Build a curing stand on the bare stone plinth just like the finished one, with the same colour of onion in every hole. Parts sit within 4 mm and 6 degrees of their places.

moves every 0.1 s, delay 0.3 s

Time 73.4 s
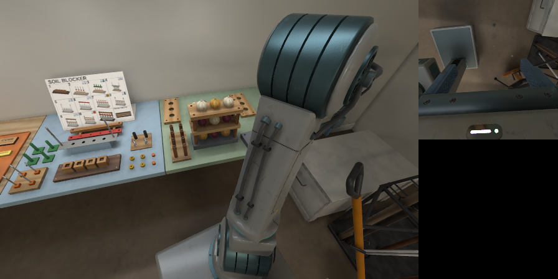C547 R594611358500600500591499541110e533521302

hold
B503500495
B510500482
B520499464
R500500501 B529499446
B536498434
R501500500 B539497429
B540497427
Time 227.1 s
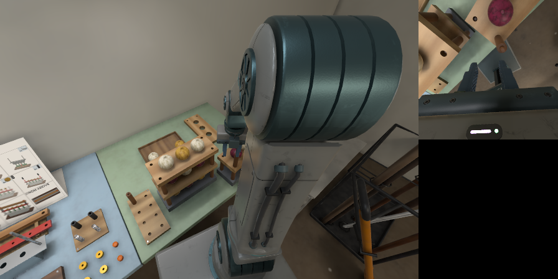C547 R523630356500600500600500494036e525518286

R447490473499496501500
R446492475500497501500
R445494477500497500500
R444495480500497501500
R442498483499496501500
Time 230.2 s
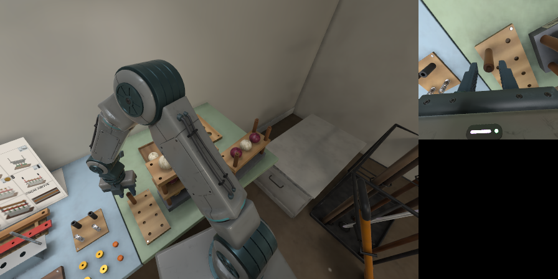C547 R423670335499600499598501520036e478542323

hold
hold
R500500500500500500473
hold
hold
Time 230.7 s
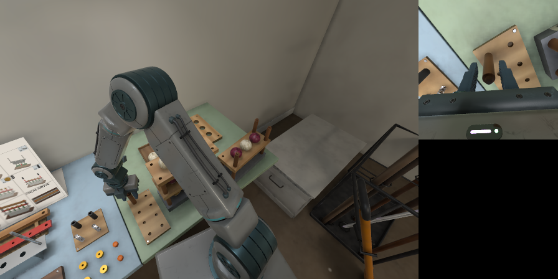C547 R423676335499600499598501520036e474546324

hold
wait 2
R501490500
R501479501
R501465504e521483496
R502457509e526481496
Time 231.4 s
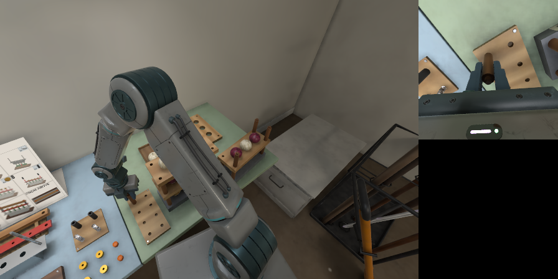C547 R423676335499600499598501520018e474546324

R507452518e531480496
R512451525
R519453531
R525456533
R530460534
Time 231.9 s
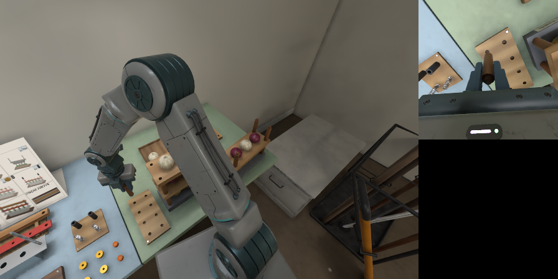C547 R424659339499600500598501520018e485538322

R533463535
R537467534
R539468533
R542470532
R544472531
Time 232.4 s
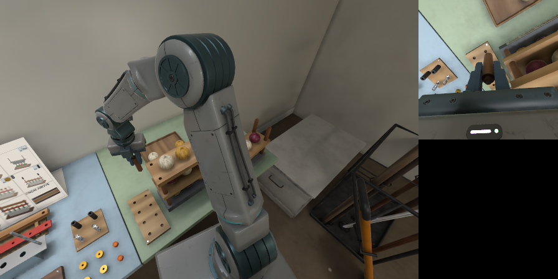C547 R437637355499600500598501520018e501529318

R547474529
R548476527
R550478524
R553480522
R555483518
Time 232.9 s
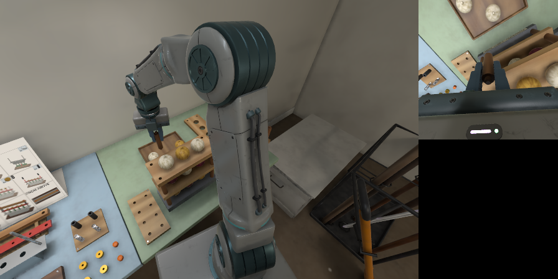C547 R458622371499600500598501520018e512525313

R557486515
R558491511
R559496507
R558506500
R554516494
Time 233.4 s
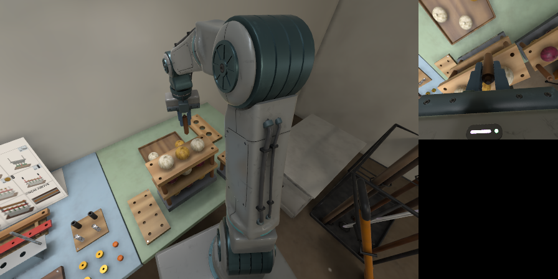C547 R485613381499600500598501520018e520522307

R546529489
R537539487
R525549487
R516552490e510505519
R507546494
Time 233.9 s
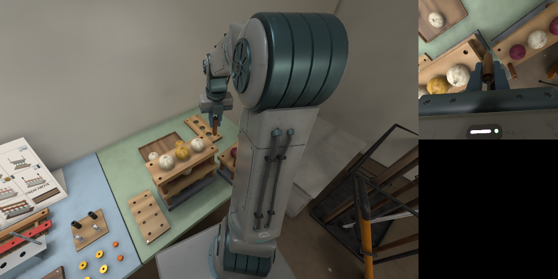C547 R512618381499600500598501520018e525521302

R503534497
R500518498
R500506499
hold
hold
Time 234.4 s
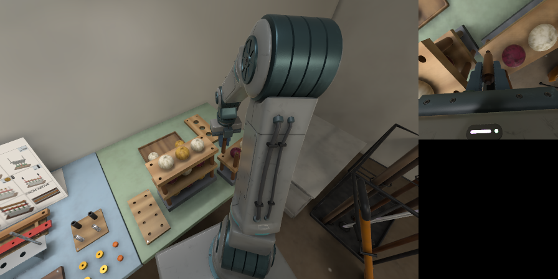C547 R520640376500600500598500520018e529523310

hold
R500501500
R500503500
R499506500
R499506500
R500506500
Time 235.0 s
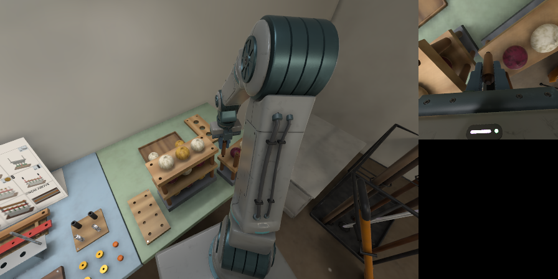C547 R520642376500600500598500520018e529524311

R500506500
R500506500
R500505500
R500504500
hold
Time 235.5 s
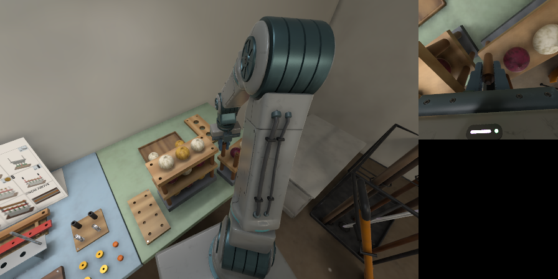C547 R520645376500600500598500520018e529524314

hold
R500500500
hold
hold
hold
R500500500500500500518
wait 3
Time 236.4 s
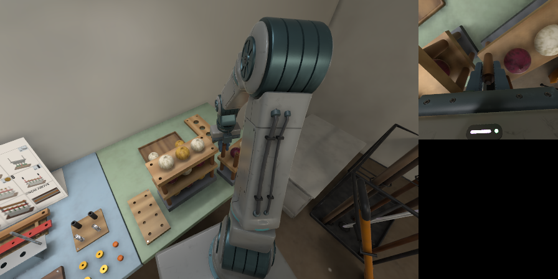C547 R520646376500600500598500520018e529525314

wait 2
R500486500
R499475502
R497479509500499500500
R495497518500498500516
R491511532500497500500
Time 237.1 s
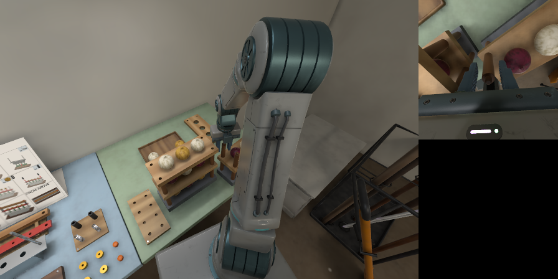C547 R520645376500600500598500520036e529524313

R487518542500496500500
R484521548500495500500
R483523550500494500500
R482524550500493500500
R481525549501492500500
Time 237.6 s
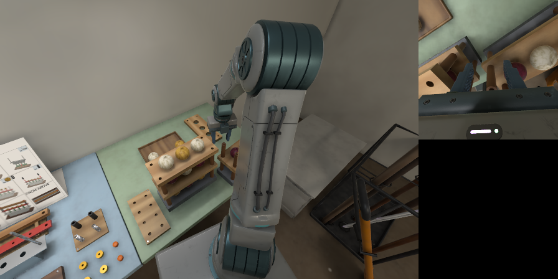C547 R517643387500600500597500523052e529528321

R479527547501490500500
R477528545501488500500
R473529543501487500500
R472529542501487500500
R472530542501488500500
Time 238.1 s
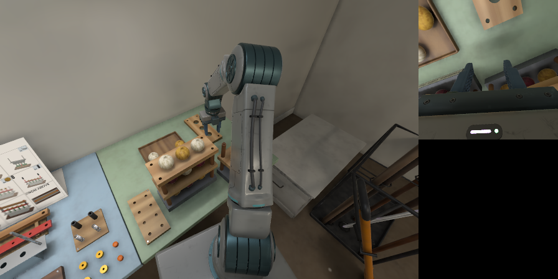C547 R508656412500600500593500536052e527544344

R474529542500490500500
R476529543500492500500
R479527541501494500500
R484523533501495500500
R490517523
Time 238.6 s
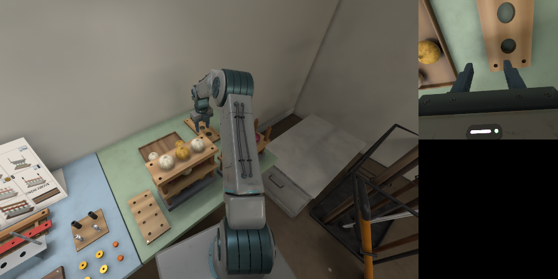C547 R494670433500600500584500554052e519566362

R495509512501498501500
hold
hold
R500500500
hold
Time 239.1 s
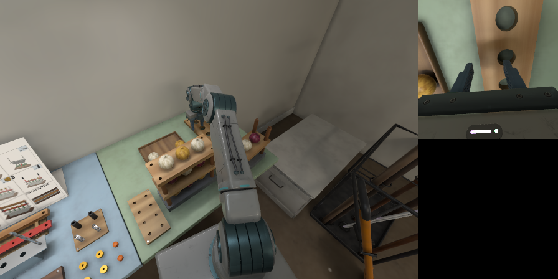C547 R488681447500600500580500560052e513588370

R500504500
R499511500
R499518500
R500522500
R500519500
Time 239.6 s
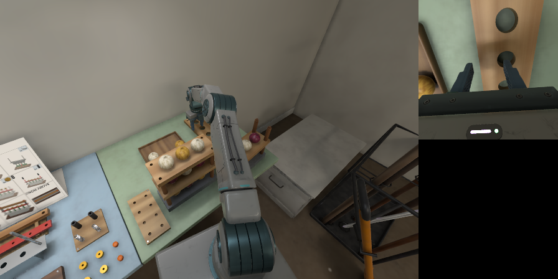C547 R488681448499600500580500560052e513588370

R500515499
R500509500
hold
R500501500
hold
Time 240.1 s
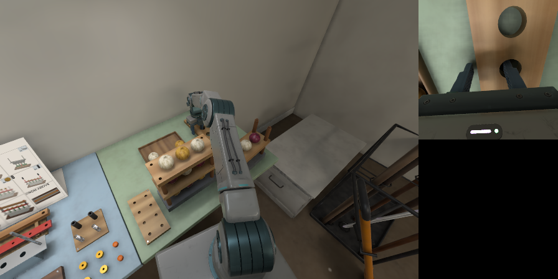C547 R487690447499600500580500560052e512594371

R500499500500500500468
R500500500
hold
hold
hold
hold
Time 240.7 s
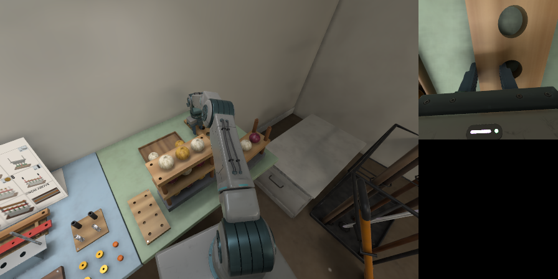C547 R488691448499600500580500560035e512594372

R500491500
R501483499500501500500
R505476496500504500500
R510475491500508499500e510472493
R515472488501512499500
R519468485500515500500
R521464484500518500500
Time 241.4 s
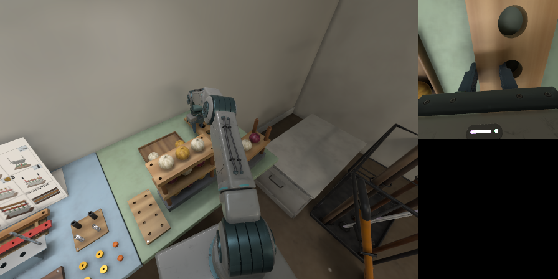C547 R489685446499600500582501558035e513590371

R522462483500519500500
R522459483500520499500
R524457483500520499500
R525455484500520500500
R526455483500519500500
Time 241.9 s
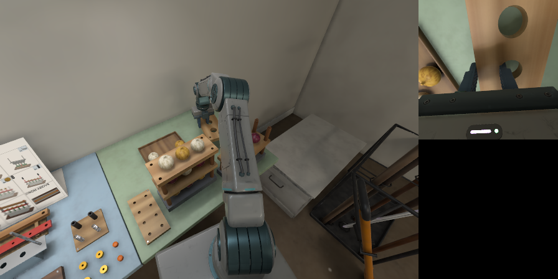C547 R498669439499600501595501532035e520571364

R526456482499519500500
R525458480499520499500
R526461479500520499500
R526464478500520499500
R528469476500519500500
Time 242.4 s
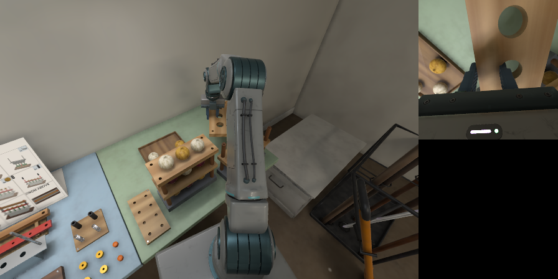C547 R510647430499600500600501498035e524552352

R527474474500519500500
R527479472500520500500
R526484470499520499500
R526490469499519499500
R525496468499519499500
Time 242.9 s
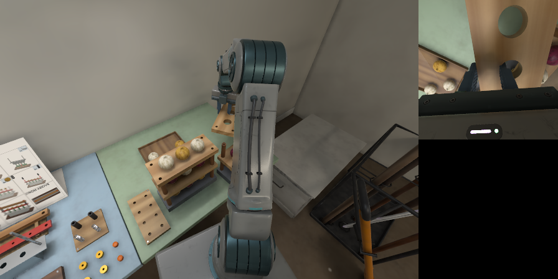C547 R524632418499600501593501464035e528538338

R524501467500518500500
R523505467500516500500
R519508472499513500500
R514509479499510500500
R507506489
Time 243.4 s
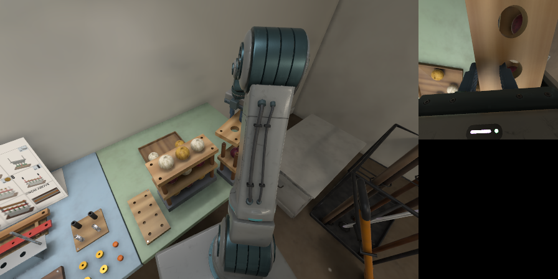C547 R536630402500600501576501435035e529530325

R503502495500502499500
R500499499
hold
R500499500499500500500
hold
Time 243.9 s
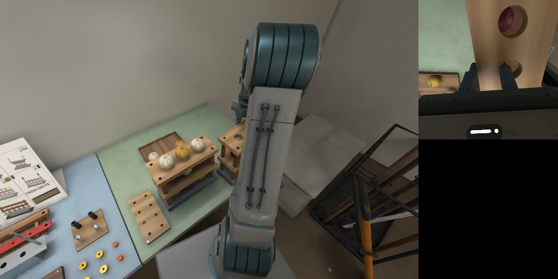C547 R541633395500600501568501426035e530527320

hold
R500500500
R500502500500499500500
R500504500
R500505500
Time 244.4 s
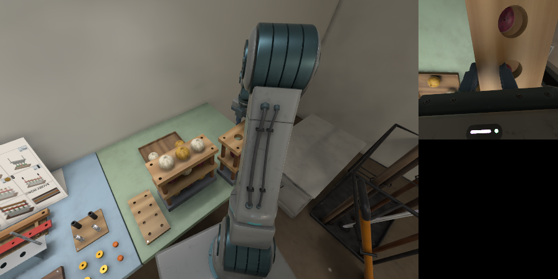C547 R541633395500600500568500426035e530527320

R500505500e504501502
R500505500
R500504500
R500504500
R500503499
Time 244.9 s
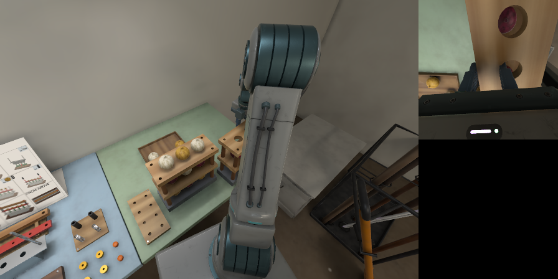C547 R541635395500600500568501427035e531528321

hold
hold
R500500500
hold
R500501500500500500517
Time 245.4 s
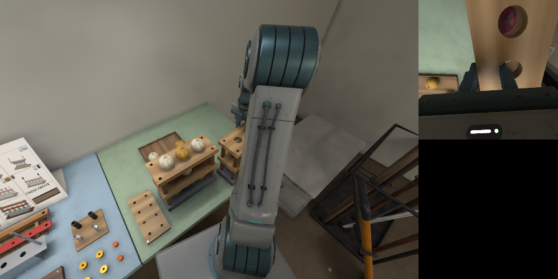C547 R541637395500600501568501427035e531528322

hold
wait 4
R500488500
R499476500
R492474502500499500500
R483482504500498500514
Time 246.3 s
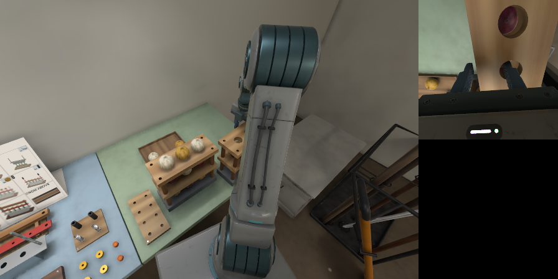C547 R541637395500600501568501427052e532529322

R468489508500495500500
R456491510500493500500
R447496509500491500500
R445503509500491500500
R445510507500491500500
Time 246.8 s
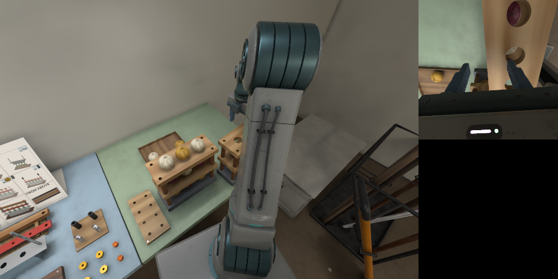C547 R535628397500600501570501429066e529527319

R447516505500492500500
R448522503500492500500
R449526502500492500500
R451529500500493500500
R452530498500493501500
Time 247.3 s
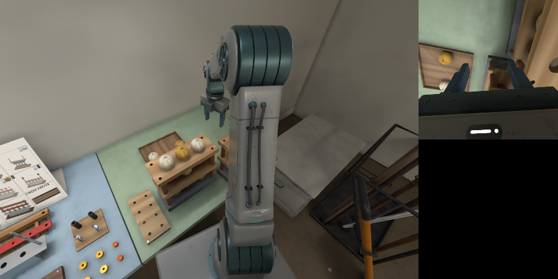C547 R508630401500600500580500440066e521529324

R453531496500493501500
R453531496500493500500
R453531495500494500500
R452530495501494500500
R452530494501494500500e476520515
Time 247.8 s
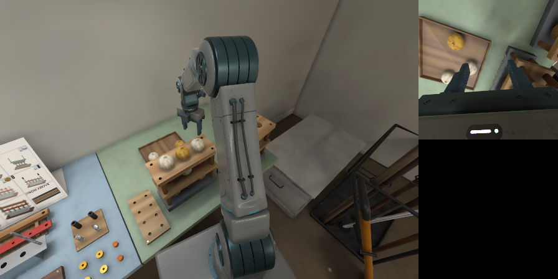C547 R483644401500600500587500451066e511536333

R451529494500493501500e475522515
R451528494500493501500e473523513
R451526494500494500500
R451524494500494500500
R453522495500495500500
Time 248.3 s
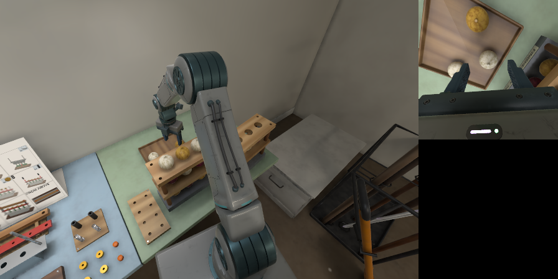C547 R459660398500600500592500461066e498546341

R463517496501496501500
R474512497501497501500
R487506499
R495503500500499500500
R500500500
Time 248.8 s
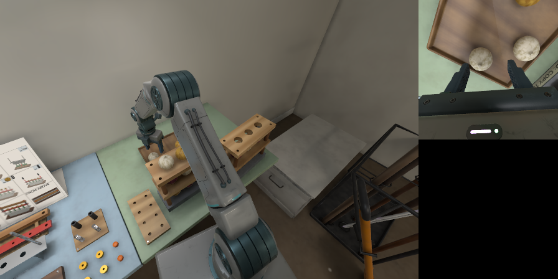C547 R436672395500600500595500470066e484558345

hold
hold
hold
R500509500
R500519500
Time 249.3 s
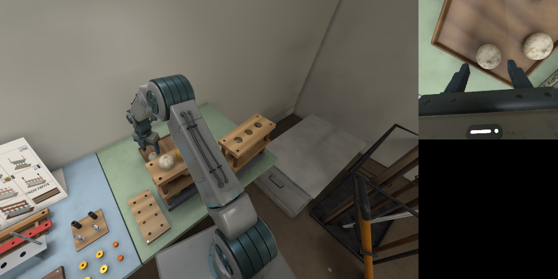C547 R432673395500600500596500472066e481560345

R501527500
R500527500
R500521500
R500515500
R500507500
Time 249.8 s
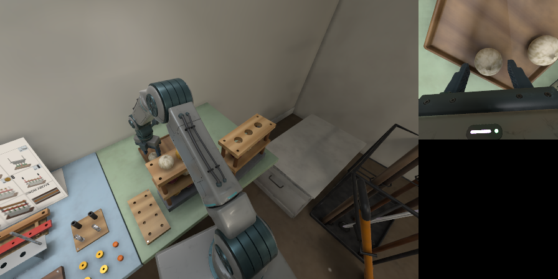C547 R433681395500600500596500472066e480563347

R500503500
hold
R500500500500500500476
hold
hold
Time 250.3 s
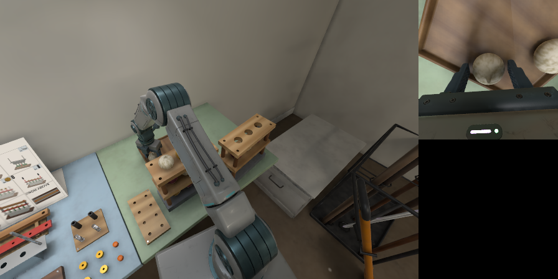C547 R433686395500600500596500472066e478567349

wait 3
R500490500
R501480500
R507475502
R515478503
R526474507
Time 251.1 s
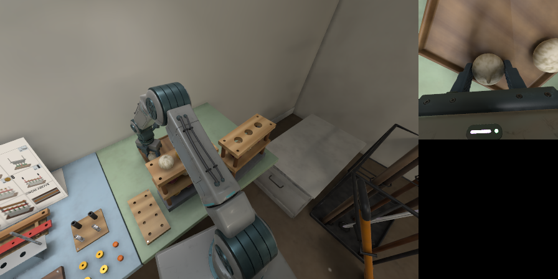C547 R433684395500600500596500472052e479567348

R534468509e529475497
R541464510
R544464510
R545465510
R546466509
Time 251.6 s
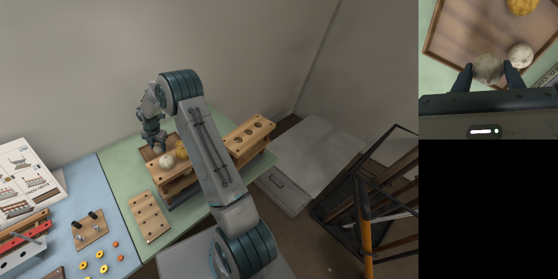C547 R442672397499600500596501472052e487557346

R547468508
R547468508
R548469507
R549470507
R550471505
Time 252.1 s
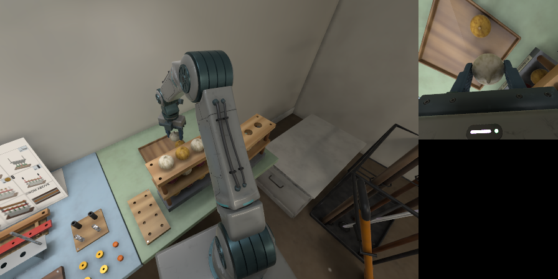C547 R466653402499600500596501472052e503544341

R550472505
R551473504
R551475503
R552476502e524491487
R553477501
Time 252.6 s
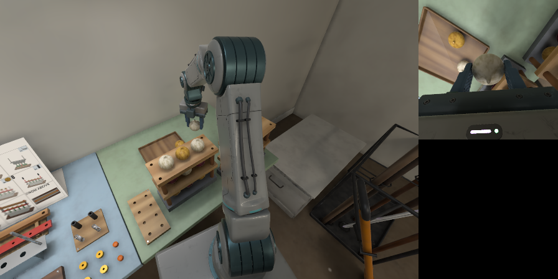C547 R491639405500600501596501472052e516536334

R554479500
R554481499
R554483497
R555486496
R556489494
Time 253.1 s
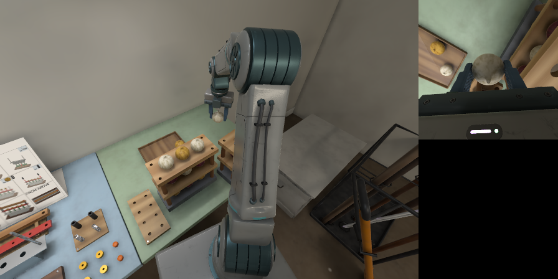C547 R518627406500600501596501472052e527531327

R556492493
R555497491
R550502490
R537508492
R523512494
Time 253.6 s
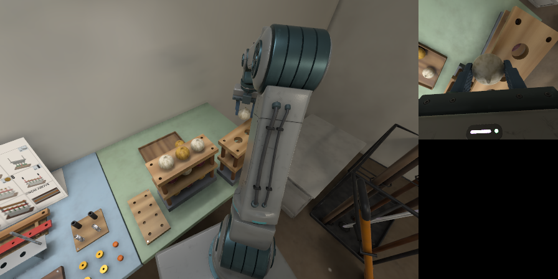C547 R546621403500600501596500472052e535529322

R510509497
R503504499
hold
hold
R500506501
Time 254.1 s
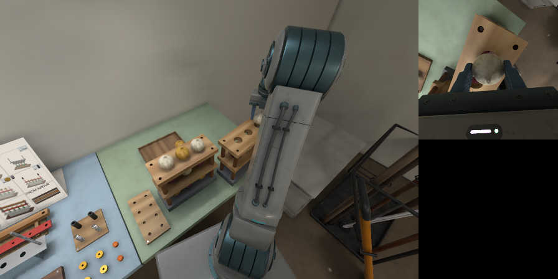C547 R559625400500600500596500472052e540529321

R500512501
R500515501
R500511501
R499507500
R500504500500500500514
hold
